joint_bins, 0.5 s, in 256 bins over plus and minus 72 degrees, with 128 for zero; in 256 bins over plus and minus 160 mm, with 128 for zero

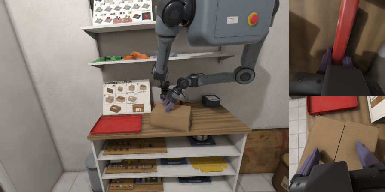R joints 2 3 -57 89 -26 -50 4, 258 192 122, 10 58 -81, 98 -17 0, 93. L joints 24 2 -26 47 -32 -66 128, 491 106 17, -1 -1 -100, 97 -26 0, 26. Torso joints 699. Base. Camera -607 518 545, 92 -18 -34, -22 -97 -7

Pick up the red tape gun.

128 128 128 128 128 128 128 254 128 128 128 129 128 128 128 0 128 128 128 128
